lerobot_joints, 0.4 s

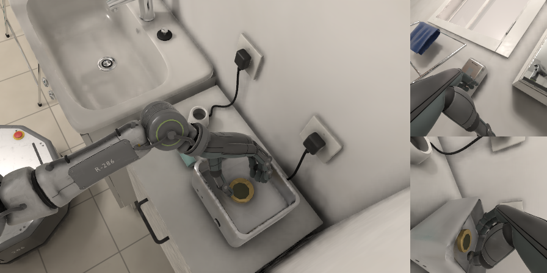R joints 18 36 80 0 -55 -8, 685 -661 103, 6 -65 -76, 100 4 4, 54, tips 18 19 148, 25 92 149, 5 90 149, -15 92 145, -33 93 130. L joints 2 -2 122 -16 -27 80, 655 236 330, 88 -46 -12, -47 -80 -37, 114, tips 18 13 147, 25 -124 148, 5 -124 149, -15 -125 145, -33 -123 122. Torso joints 853. Camera 434 -794 762, 32 36 -88, 84 -53 9
{"right_j1.pos": 17.6, "right_j2.pos": 36.3, "right_j3.pos": 79.6, "right_j4.pos": -0.5, "right_j5.pos": -55.5, "right_j6.pos": -7.6, "right_grip.pos": 48, "right_thumb_x.pos": 18.3, "right_thumb_y.pos": 18.9, "right_thumb_z.pos": 148.4, "right_index_x.pos": 25.4, "right_index_y.pos": 92.0, "right_index_z.pos": 149.3, "right_middle_x.pos": 4.9, "right_middle_y.pos": 90.2, "right_middle_z.pos": 148.8, "right_ring_x.pos": -14.7, "right_ring_y.pos": 92.5, "right_ring_z.pos": 145.0, "right_little_x.pos": -32.5, "right_little_y.pos": 93.3, "right_little_z.pos": 130.2, "left_j1.pos": 2.2, "left_j2.pos": -2.0, "left_j3.pos": 121.6, "left_j4.pos": -16.3, "left_j5.pos": -26.8, "left_j6.pos": 79.9, "left_grip.pos": 100, "left_thumb_x.pos": 17.9, "left_thumb_y.pos": 12.6, "left_thumb_z.pos": 147.0, "left_index_x.pos": 25.1, "left_index_y.pos": -124.1, "left_index_z.pos": 148.4, "left_middle_x.pos": 4.8, "left_middle_y.pos": -124.5, "left_middle_z.pos": 149.1, "left_ring_x.pos": -14.9, "left_ring_y.pos": -125.3, "left_ring_z.pos": 144.7, "left_little_x.pos": -33.4, "left_little_y.pos": -123.0, "left_little_z.pos": 122.4, "t1.pos": 852.8}

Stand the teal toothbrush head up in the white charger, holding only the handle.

{"right_j1.pos": 15.7, "right_j2.pos": 32.8, "right_j3.pos": 98.3, "right_j4.pos": -3.1, "right_j5.pos": -71.5, "right_j6.pos": -7.5, "right_grip.pos": 39, "right_thumb_x.pos": 18.3, "right_thumb_y.pos": 27.2, "right_thumb_z.pos": 147.4, "right_index_x.pos": 25.3, "right_index_y.pos": 86.5, "right_index_z.pos": 149.3, "right_middle_x.pos": 4.9, "right_middle_y.pos": 87.0, "right_middle_z.pos": 148.8, "right_ring_x.pos": -14.7, "right_ring_y.pos": 88.8, "right_ring_z.pos": 145.0, "right_little_x.pos": -32.4, "right_little_y.pos": 90.9, "right_little_z.pos": 130.2, "left_j1.pos": 2.2, "left_j2.pos": -1.9, "left_j3.pos": 121.5, "left_j4.pos": -16.3, "left_j5.pos": -26.8, "left_j6.pos": 80.1, "left_grip.pos": 100, "left_thumb_x.pos": 17.9, "left_thumb_y.pos": 12.6, "left_thumb_z.pos": 147.0, "left_index_x.pos": 25.1, "left_index_y.pos": -124.1, "left_index_z.pos": 148.4, "left_middle_x.pos": 4.8, "left_middle_y.pos": -124.5, "left_middle_z.pos": 149.1, "left_ring_x.pos": -14.9, "left_ring_y.pos": -125.3, "left_ring_z.pos": 144.7, "left_little_x.pos": -33.4, "left_little_y.pos": -123.0, "left_little_z.pos": 122.4, "t1.pos": 852.7}
